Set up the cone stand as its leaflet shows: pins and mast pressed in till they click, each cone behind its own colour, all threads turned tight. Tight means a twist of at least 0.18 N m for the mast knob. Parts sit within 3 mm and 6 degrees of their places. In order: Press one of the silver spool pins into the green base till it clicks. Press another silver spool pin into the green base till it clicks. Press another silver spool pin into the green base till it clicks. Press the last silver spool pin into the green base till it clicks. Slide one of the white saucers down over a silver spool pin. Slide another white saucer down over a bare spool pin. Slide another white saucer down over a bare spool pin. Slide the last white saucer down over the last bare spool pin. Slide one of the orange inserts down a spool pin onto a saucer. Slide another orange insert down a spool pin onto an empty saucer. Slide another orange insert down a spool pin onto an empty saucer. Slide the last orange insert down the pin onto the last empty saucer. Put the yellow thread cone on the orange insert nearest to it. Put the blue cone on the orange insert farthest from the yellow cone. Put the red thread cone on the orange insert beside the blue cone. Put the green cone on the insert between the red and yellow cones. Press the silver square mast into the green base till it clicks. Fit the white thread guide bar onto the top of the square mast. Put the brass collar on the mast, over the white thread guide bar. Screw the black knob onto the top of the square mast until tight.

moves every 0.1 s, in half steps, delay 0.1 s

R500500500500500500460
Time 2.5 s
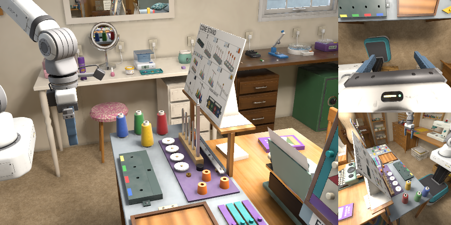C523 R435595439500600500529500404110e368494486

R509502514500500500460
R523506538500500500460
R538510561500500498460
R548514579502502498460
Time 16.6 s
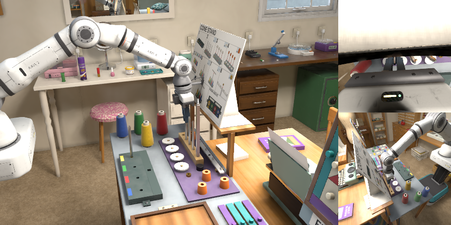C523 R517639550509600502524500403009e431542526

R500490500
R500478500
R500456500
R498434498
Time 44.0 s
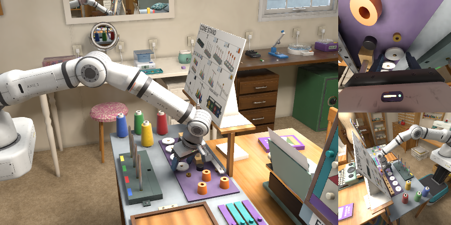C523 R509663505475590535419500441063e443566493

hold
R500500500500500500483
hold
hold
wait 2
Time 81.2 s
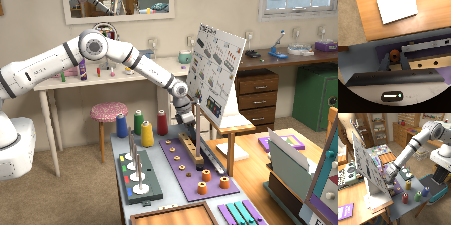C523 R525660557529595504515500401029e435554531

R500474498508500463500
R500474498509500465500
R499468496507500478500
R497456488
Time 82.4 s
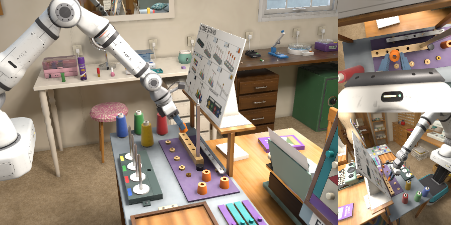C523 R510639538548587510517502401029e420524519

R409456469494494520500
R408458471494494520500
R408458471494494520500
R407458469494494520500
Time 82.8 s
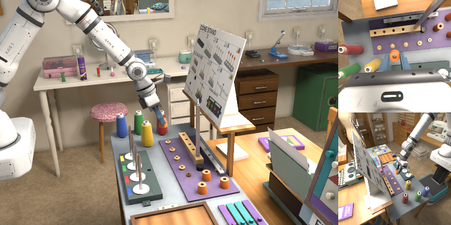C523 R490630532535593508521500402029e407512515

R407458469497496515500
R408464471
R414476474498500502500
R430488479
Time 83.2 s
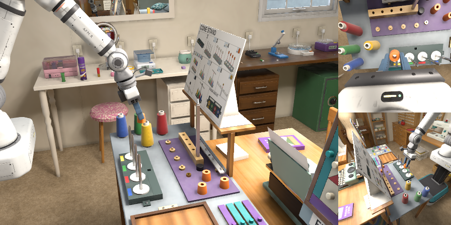C523 R470622526528596507524500403029e392501510

R454504486
R475516491
R489516496
hold
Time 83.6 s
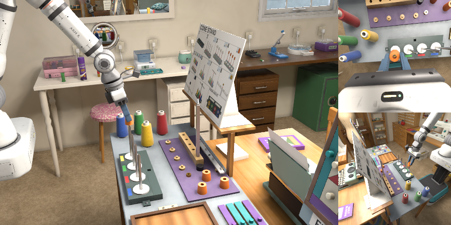C523 R461623523527596507524500403029e384498509

hold
hold
R502512500500500500507
R500528500
R500540500
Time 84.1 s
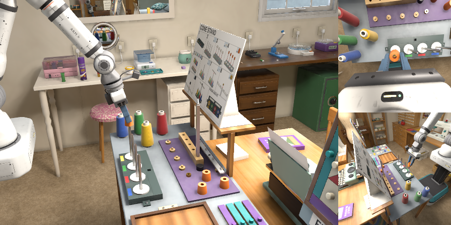C523 R461624523527596507524500403029e386498509

R500544500498500502500
R500536500497500515500
R500528500494500528500
R500524498491500535500
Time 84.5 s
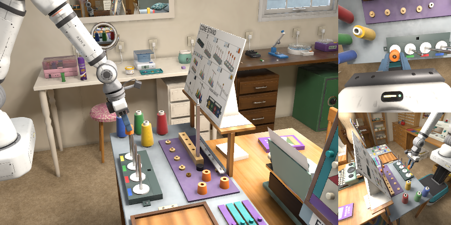C523 R461633523520598505524500403029e396504511

R500524500490500537500
R498524500490500537500
R500526500491500535500
R500526500491500535500
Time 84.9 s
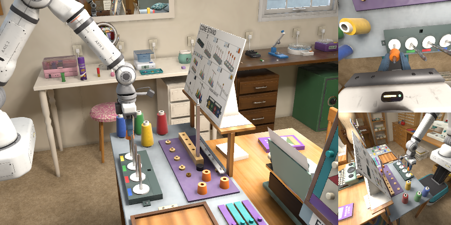C523 R461638523496600499524500403029e404509513

R500524500492500537500
R500524500491500535500
R500526500491500533500
R500532500494500520500
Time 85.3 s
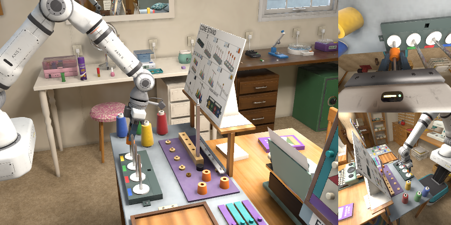C523 R461643523470595493523500403029e417520516

R500540500497500507500
R498542498
R498542500
R500534500
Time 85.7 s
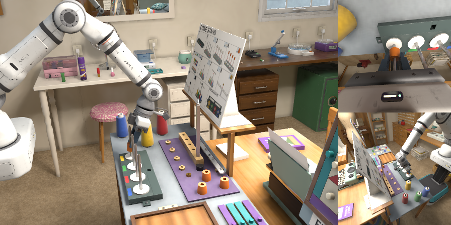C523 R461651523461591491523500403029e424529517

R500522500
R500510500
hold
hold
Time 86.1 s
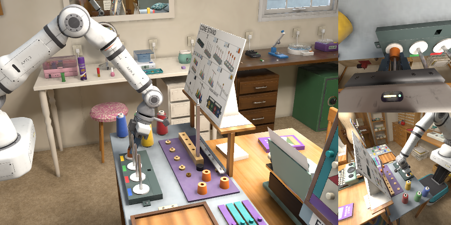C523 R461657523461592491523500403029e426532518

R500500500500500500515
hold
hold
hold
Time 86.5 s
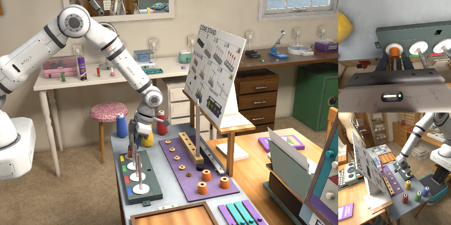C523 R461657523461592491523500403044e426532518

R500496500
R500484500
R500468500
R509456502501500496500
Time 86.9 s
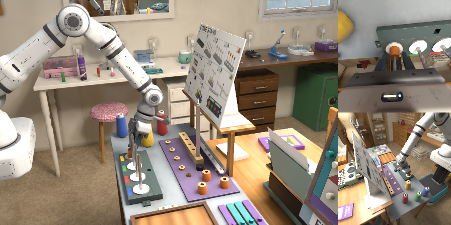C523 R462655523461592491523500403044e426531518

R519454504502500491500
R538468504504500489500
R555486498504500489500
R576498481503500487500
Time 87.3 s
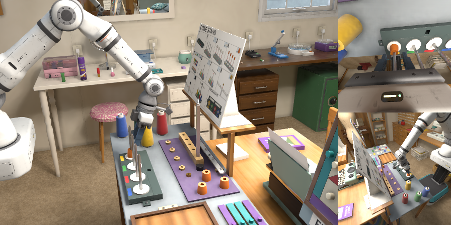C523 R467647524467594492523500403044e422526517

R588502464504500483500
R593504451506500480500
R594504444505500478500
R593504440503500479500
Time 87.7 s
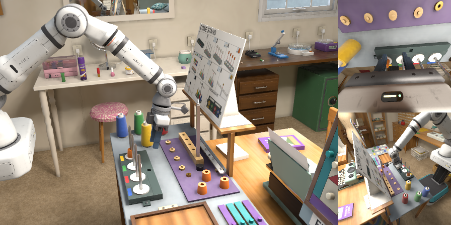C523 R486647515479598496524501403044e427531512

R593504438503500479500
R593504440505500478500
R593506440505500478500
R593506438505498478500
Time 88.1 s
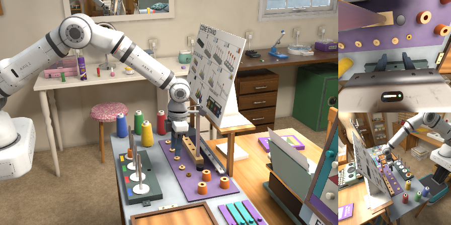C523 R509648500496600499524500403044e433540502

R593510440505500478500
R584518446503500479500
R570524454502500483500
R547528471503500487500
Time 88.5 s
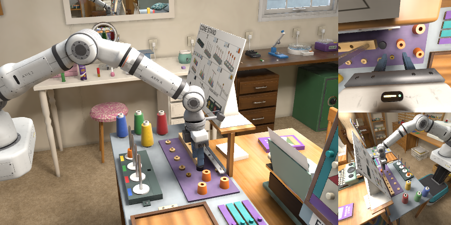C523 R525651490509600502524500403044e438549496

R525530484502500489500
R509518496501500494500
R502506500
hold
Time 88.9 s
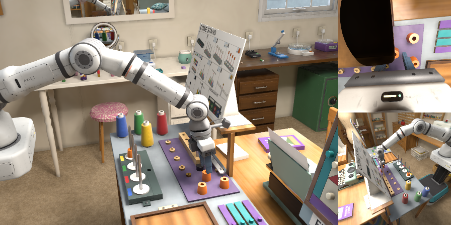C523 R530655486514599503524500403044e440555493

hold
R500514500498500509500
R500528500496500517500
R500534502494500520500
R498524502495500515500
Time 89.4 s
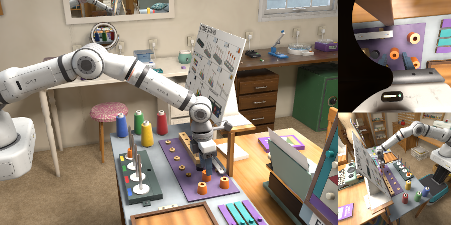C523 R531660486506600501524500403044e443565494

R498512500498500509500
hold
R500500498
hold
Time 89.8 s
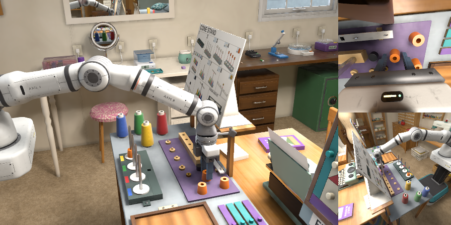C523 R531662487500600500524500403044e444570494

hold
hold
R500498500500500500480
hold
hold
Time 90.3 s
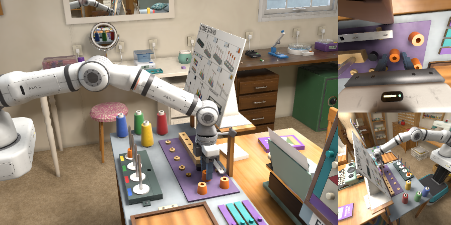C523 R531662486500600500524500403038e444570494

hold
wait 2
R500498500
R500492500
R500486500501500496500
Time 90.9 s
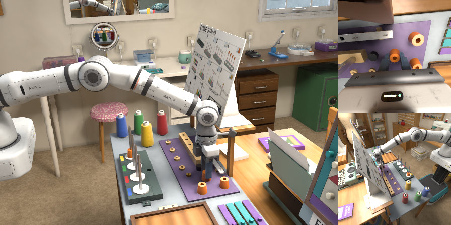C523 R531662486500600500524500403029e444570494

R498480500504500489500
R498474500504500483500
R498474498504500481500
R494468501503500487500
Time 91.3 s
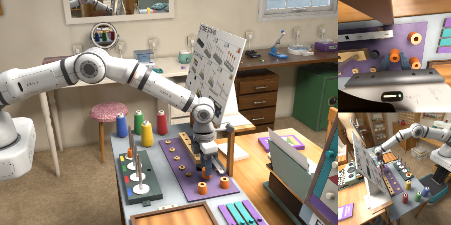C523 R530658486508600502524500403029e442561494

R483456506
R461444511500500502500
R434438519499500504500
R415440523499500506500
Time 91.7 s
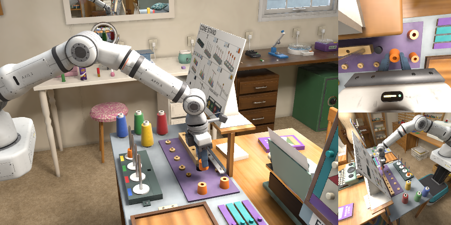C523 R526649488513599503524500403029e437548494

R406444527497500507500
R403448526498500509500
R401450526500500508500
R402450528500500508500
